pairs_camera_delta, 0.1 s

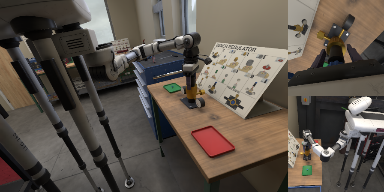R 257 -63 721, 17 87 46, -57 47 -68, 67. Base. Camera 1282, -17 -87 -46

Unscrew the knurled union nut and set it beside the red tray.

grip=-40 | base forward=+0 left=+0 turn_left=+0.0
